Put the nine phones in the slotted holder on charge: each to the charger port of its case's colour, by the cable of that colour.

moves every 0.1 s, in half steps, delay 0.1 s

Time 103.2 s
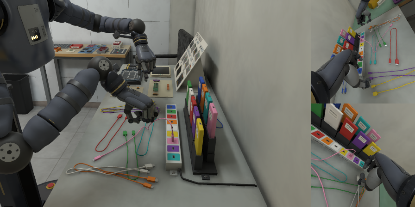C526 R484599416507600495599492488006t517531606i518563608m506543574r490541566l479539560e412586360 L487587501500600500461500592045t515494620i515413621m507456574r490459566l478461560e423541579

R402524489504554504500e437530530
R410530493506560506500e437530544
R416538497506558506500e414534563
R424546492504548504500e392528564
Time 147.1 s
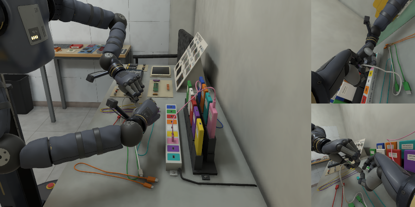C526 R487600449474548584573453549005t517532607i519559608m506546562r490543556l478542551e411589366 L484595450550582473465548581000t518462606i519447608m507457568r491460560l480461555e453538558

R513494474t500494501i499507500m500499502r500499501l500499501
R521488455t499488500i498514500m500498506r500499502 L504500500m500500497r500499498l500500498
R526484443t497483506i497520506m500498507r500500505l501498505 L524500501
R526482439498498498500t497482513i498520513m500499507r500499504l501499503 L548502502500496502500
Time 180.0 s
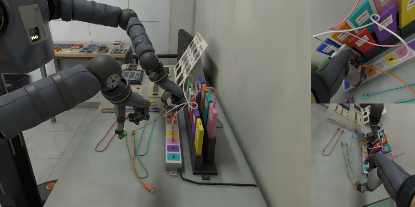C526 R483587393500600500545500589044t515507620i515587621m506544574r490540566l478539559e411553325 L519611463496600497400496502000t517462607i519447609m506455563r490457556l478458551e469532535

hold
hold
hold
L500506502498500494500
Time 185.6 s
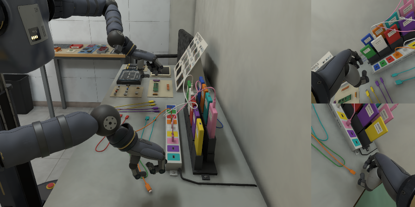C526 R497616377507599484591500541007t518531606i518562607m506544574r490540566l479539560e404566332 L497587501529596499404529503012t518472607i518434608m506456574r490460566l478461559e438521576

L497504520
L500500506
hold
hold
R500514500
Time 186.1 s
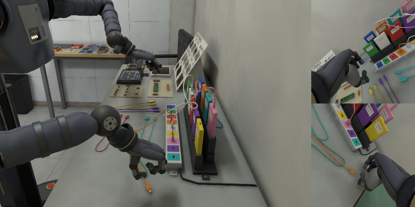C526 R497617377507599484591500541007t518531606i518562607m506544574r490540566l479539560e404566332 L497587504530595499405530503012t518472607i518434608m506456574r490460566l478461559e435521578

R500530500
R498546500
R500552500
R498548500
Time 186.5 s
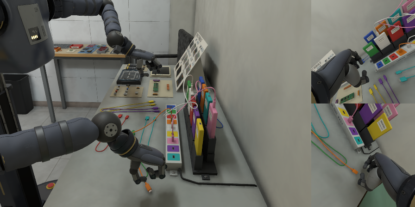C526 R497624377507599484591500541007t518531606i518562607m506544574r490540566l479539560e404569335 L497587504530595499405530503012t518472607i518434608m506456574r490460566l478461559e435521578

R498536500
R500524500
R500516500
R500508500
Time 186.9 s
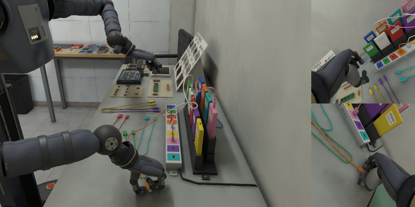C526 R497631377507599484591500541007t518531606i518562607m506544574r490540566l479539560e403571336 L497587504530595499405530503012t518472607i518434608m506456574r490460566l478461559e435521578

Ri500501501
hold
hold
Rt500505500i500496501 Lt499501500i499499500
hold
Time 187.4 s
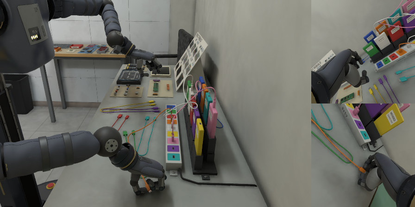C526 R497631377507599485591500541005t518532606i518562607m506544574r490540566l479539560e403571336 L497587504530595499405530503012t518472607i518434608m506456574r490460566l478461559e435521578

Ri500496501
Rt500498500i500500501 L500500500t500501500
Rt501504497i501494497m500500499r500500498l500500499
Rt502512493i503488493m500500497r500500497l500500497
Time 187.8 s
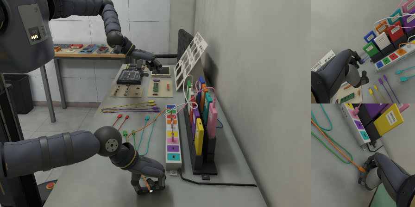C526 R498631378507599485591500541002t518534606i518559607m506543574r490540566l479539559e403571336 L497587504530595499405530503013t517473607i517433608m506456574r490460566l478461559e435521578

R498504500498500500500t502517490i503484490r500500497l501500497
Rm500500497r500500497
R498500500t502514493i501486492m500500497r500500497l501501498 L498498492500502498500
R498494500m500500497r500500497l500500498 L497496480502504498500
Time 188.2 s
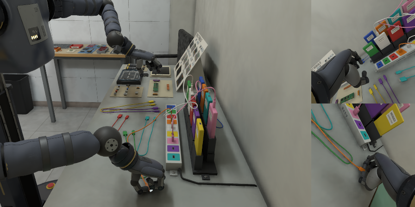C526 R497631378508598484591500541000t517537605i520558607m506544570r490540562l479540556e403571336 L497587503530595499405530503013t517473607i517433608m506456574r490460566l478461559e435521577

R500484498t502512494i501486493m500500497r500500497l500500498 L497494464504510496500
R500474498t502509496i502490495m500500497r500500497l500500498 L500492448508516496500
R500464498502500500500t501508495i500494497m500500497l500501498 L502492438510520494500e547500468
R500450500504500502500t501507495i499496498m500500497r500501498l500501498 L500490432510524492500e549496464
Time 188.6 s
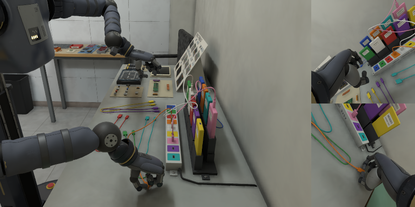C526 R497626377507598484591500541000t518535607i519556606m506544566r490540559l479540553e403569335 L497585493533594500407533515013t517473607i517433608m506456574r490460566l478461559e443522572

R502434502510496502500r500501498l500501498 L496490434512528490500
R500422506522492503500t501508495m500501498 L494490434512530490500
R495420522534488505500i501495498r499501499l500501499 L490490436512530490500
R492426546542486507500m500501499 L488490436512530490500
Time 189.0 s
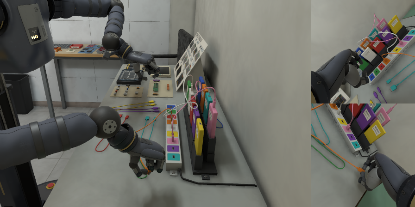C526 R497611380506600499589495546000t518535607i519556606m506545563r490541557l478541551e404562329 L496583479540591501415537537013t517473607i517433608m506456574r490460566l478461559e451522565

R488448566548482508500t501511493i501493496r500502499 L486492438512530490500e535492463
R488470576552482508500t501512492i501492496 L486492440512530490500
R487488582552482508500t501514491i501490495 L484492440512530490500
R487496584554482508500t501513491i501491495 L480492441514530490500
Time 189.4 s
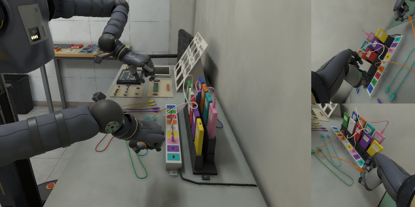C526 R494603397498594535583482553000t518535607i519556606m506545563r490543556l478542551e405563330 L493581466547588499428539558013t517473607i517433608m506456574r490460566l478461559e458521557

R487498584554482508500t501512492i501493496 L478492441514530490500
R487500584554482508500t501509494i501495498l500500499 L474494441512530490500e529492459
R485500589552482508500t501508495i501496499 L470500443512530490500e529490457
R485500593550482508500 L464504445512530492500e525498455
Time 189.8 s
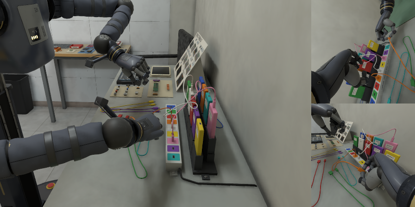C526 R491602416486573567577466554000t518536607i519556607m506545563r490543556l478542550e407575341 L488580454554584497446538575013t517473607i517433608m506456574r490460566l478461559e464519548

R485498591544484507500 L468510449510526492500e522504453
R487500584536486505500l501500501 L478516455508520494500e521506457
R488500568526490505500 L491518462506516496500e515508463
R492498550518494503500 L499514472504510496500e511504474
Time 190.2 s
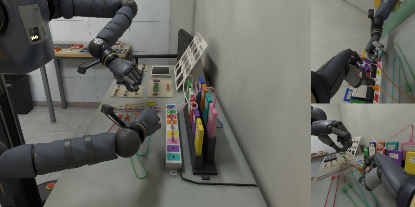C526 R488601434475552582574455550000t518536607i519556607m506545563r490543556l478542551e409584356 L483583444557582493461535585013t517473607i517433608m506456574r490460566l478461559e469520540

R495498530510498502500 L501510482502506498500e505506484
Le502504494
hold
R500500500
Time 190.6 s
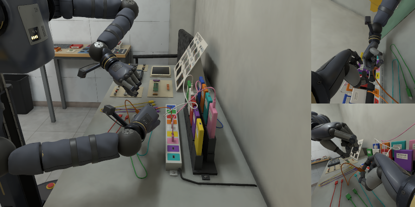C526 R487601438474548584573453549000t518536607i519556607m506545563r490543556l478542551e409586359 L483584441558581492463534587013t517473607i517433608m506456574r490460566l478461559e469521537

hold
L500504500500508496500t501495500i501505500
L502514500500524490500
L504522500501538484500t500496500
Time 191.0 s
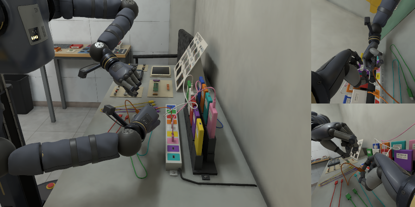C526 R487601438474548584574453549000t518536607i519556607m506545563r490543556l478542551e410586359 L484585441560579488471535589008t518470607i518437608m506456574r490460566l478461559e468522540

L504524500501548478500t500498500e481504539
L502530498501550478500t500501499i500501499
L504538494501546482500t500498498i500505497m500500499r500500499l500500499
L504538492502532488500t500499500i500501500m500500501r499500500l501500500
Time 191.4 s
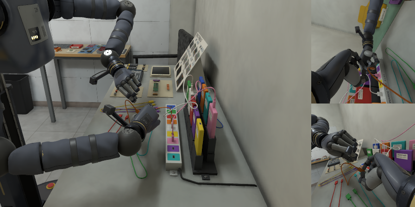C526 R487601438474548584573453549000t518536607i519556607m506545563r490543556l478542551e410585359 L484591439563570468508536593006t518468606i518440607m506456574r490460566l478461559e465525547

L502532492502514494500t500497499i500504499m500500499r500500499l500500499
L500520492t500500501i500498501m500500501r500500501l500500501
L498508494
hold
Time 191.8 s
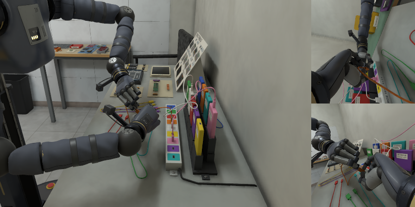C526 R487601438474548584574453549000t518536607i519556607m506545563r490543556l478542551e410585359 L485596438563569464515534593004t518467606i518440607m507457574r490460566l478461560e464529546

hold
hold
L502500500t500495500i500505500
hold
L502500500i500505500
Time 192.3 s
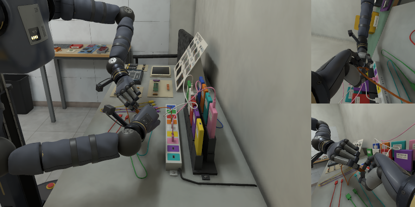C526 R487601438474548584574453549000t518536607i519556607m506545563r490543556l478542551e410585359 L485596438563569464515534593000t518464607i518443608m507457575r490460566l478461560e464529546

Lt500503500i501505500
Li501505500
Lt500502500i500501500
Lt501491495i501507495m500500498r500500498l501500498
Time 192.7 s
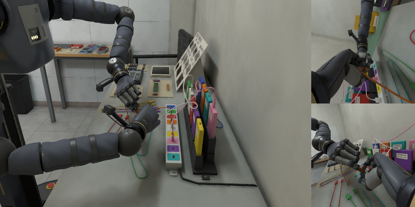C526 R487601438474548584574453549000t518536606i519557607m506545563r490543556l478542551e410585359 L485596438563569464515535593000t518466607i519447608m507457575r490460566l478461560e464529546

Lt502481489i503514489m500500497r500500497
Lt503475483i505520483m500500497r500500497l501500497
Lm500500497r500500497
Lt503477485i505521484m500500497r500500497l501500497
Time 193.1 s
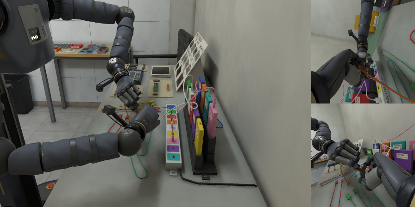C526 R487601438474548584574453549000t518535607i519557607m506545563r490543556l478542551e409585359 L485596438563569464515535593000t518462606i519447607m507456571r490460563l479461557e464529546

Ri500496498 Lt503481488i504518487m500500497r500500497
Rt501504497i500498499 Lt502485491i503515490m500500497r500500497l500500498
R498498500t500499500i501500500 Lt502488494i503512493m500500497r500500497l500500498
R500498498t500498500i500502500 Lm500500497l500500498
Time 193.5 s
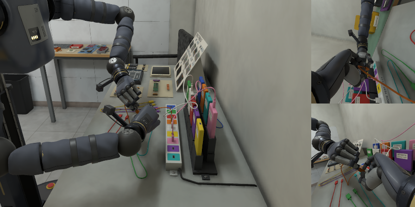C526 R487601438474548584574453549001t518535606i519557607m506545563r490543556l478542551e409585359 L485596438563569464515535593000t517462606i519447608m507456567r490460559l479461554e464529546

R502498494t500497500i500503500 Lm500500497r500499497l500499498
R509494480t500496500i499504500 L512490506
R519488461t500492500i499509500m500499503r500498502l500499502 L528476513t502488493m500499498l500499499e498474512
R526482445t499486501i498516500m500499506r500497504l500499503 L551458522498494502500r499499499l500499499e497458518
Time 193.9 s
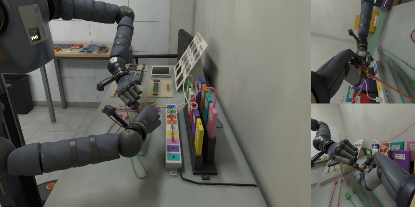C526 R489599434474548584574453549009t518530606i518563607m506545563r490542556l478541551e410584357 L488594439563569464515535593000t517462607i519447608m507456564r490459557l479460552e464527548

R528480437t497483507i497522509m500500506r500498506l501497504 L567444530498486508500
R528480437492498496500t496481513i497519513m500500506l501499505 L573438532497472516500
R526478441482496489500m500500505l500500503 L571440528493458526500m500500499r500498500l500499499
R516476443471494481500t500493506m500499504r500500502l500500503 L565444526491448532500t502486492i503513491e511418480
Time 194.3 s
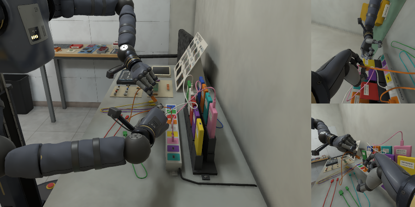C526 R495595421475554581571454553042t514508618i515587620m506544571r490540562l479540557e415579351 L502582446561575474493538592000t517463607i519447608m507455563r490458556l478459551e464514550

R504474440461492475500i500500501r500500502 L561448522491444534500
R490474440457490473500t500500501r500500502 L557452520493442534500t502484490i503515489
R478476447455490473500t501500500m500500501r500500502l500500501 L555454520493442534500t503482488i504517487
R468480451455490473500t500499500l500500501 L555458522493442534500t503479486i504519485e504426454
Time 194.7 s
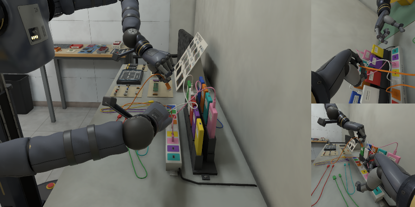C526 R494591408483579559559460570043t515507620i515587621m506543574r490540565l479539559e415570340 L514572451547588491447536577000t517462607i519447608m507455562r490457556l478458550e466498543

R462480453455490471500 L559462522491442534500t504477484i505521483e502430450
R461482455459490473500t499500500 L563468520491442534500t504475482i505523481r500500499e505454456
R463484457465492479500 L567472520493442534500e509476458
R469488465475494485500 L573480522493442536500t504477484i505521483
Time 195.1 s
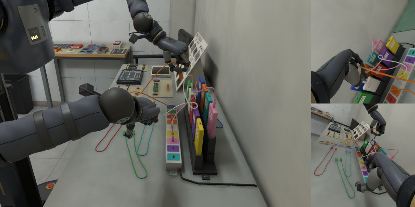C526 R486588397497595532548473584044t515506620i515587621m506543574r490540566l479539559e408560328 L527565456525597501413522545000t517462607i519447609m507455562r490457556l478458550e467488534

R475492473484496491500 L579488523491442534500t504476482i505523481
R485496482492498494500 L581496519491448530500t504475481i505523480
L579508517493454528500t504477483i505522482
L565520516495468520500t503479485i504520484
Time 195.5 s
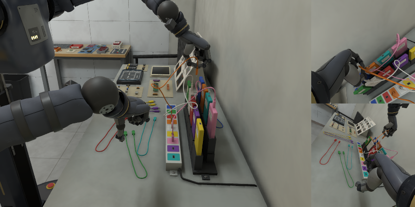C526 R483587393502597524545478587044t515506620i515587621m506543574r490540566l479539559e404555324 L543564460501600500400501508000t517462607i519447609m507455562r490457556l478458550e471490523

L542534513498482510500t503481488i504518487m500499500e513532470
L522534507t503480487i504519486e507522482
L508526504t502484490i503516489e504514492
R498498500 L502516500t502487493i503513492
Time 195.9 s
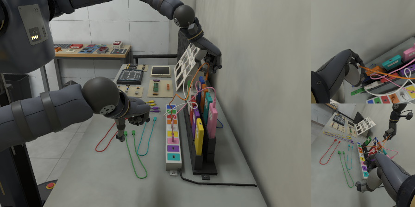C526 R483587393501597524545478587044t515506620i515587621m506543574r490540566l479539559e404555325 L549571462496600499400496500000t517462607i519447609m507454562r490457556l478458550e473496518

L500510500
hold
Lt502487492
hold
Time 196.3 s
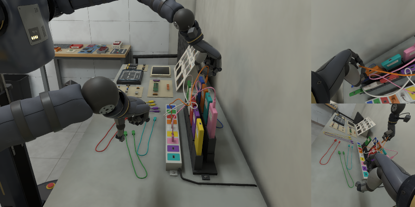C526 R483587393501597524545478587044t515506620i515587621m506543574r490540566l479539559e404555325 L549572461497600500400497500000t517462607i519447609m507454562r490457556l478458550e473497518

hold
L500500500
hold
L498502500500494498500
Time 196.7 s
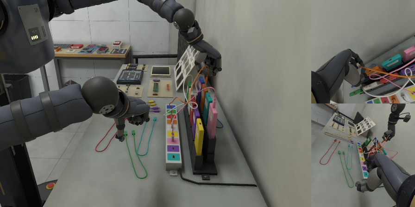C526 R483587393501597524545478587044t515506620i515587621m506543574r490540566l479539559e404555325 L549572461497600500400497500000t517462607i519448609m507454562r490457556l478458550e473497518

L496504500502488492500e502508502
L494506500504484488500e504516502
L494506500504482488500e504520502
L496508498502486492500
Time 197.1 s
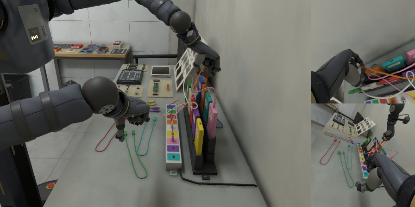C526 R483587393501597524545478587044t515506620i515587621m506543574r490540566l479539559e404555325 L548574462504600501401504490000t517462607i519448609m507454562r490457556l478458550e474499518

L500508500502492496500
L500512500
L500512500
L498512500
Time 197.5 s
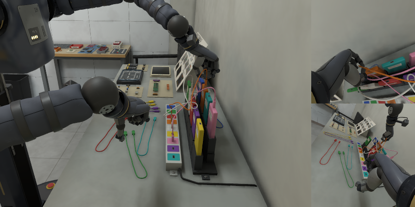C526 R483587393501597524545478587044t515506620i515587621m506543574r490540566l479539559e404555325 L548575461506600502401506486000t517462607i519447609m507454562r490457556l478458550e474501517

L498516500t502486492i503514491
L498516500t503483490i504516489
Lt503481488i504518487
Lt504479486i505520485
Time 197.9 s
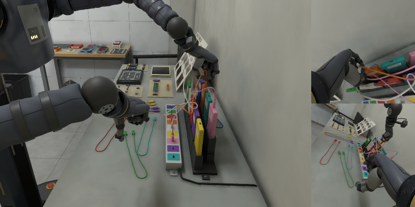C526 R483587393501597524545478587044t515506620i515587621m506543574r490540566l479539559e404555325 L548576461506600502401506486000t517462607i519447608m507454562r490457556l478458550e474501517

Lt504477484i505521483
Lt504475482i506523481
hold
L498514502
L498518502e502520506
L498524502e502524506
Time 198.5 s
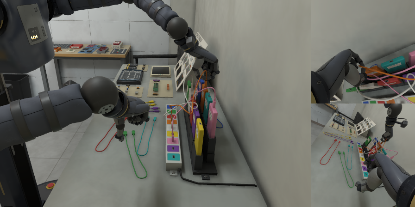C526 R483587393501597524545478587044t515506620i515587621m506543574r490540566l479539559e404555325 L548576461506600502401506486000t517462607i519447608m507454562r490457556l478458550e474503518

L498526502e502526506
L498524500
L498524500
hold
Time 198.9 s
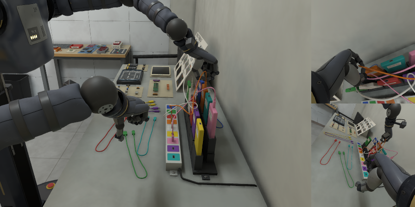C526 R483586393502597524545477587044t515506620i515587621m506543574r490540566l479539559e404555325 L548577461507600502401507486000t517462606i519447608m507454562r490457556l478458550e474505519

hold
R499500524t500502497i500495493 L498520500l500500501
R492500552t501511488i501488487 L498516500t503483489i504514488m500500502r500501502
R487498580t502512487i502489489 Lt501498497i500499496m500502506r500501503l501502505
R483494601t502510490i502491494 Lt500508500i498488499m500503509r500501506l501504506
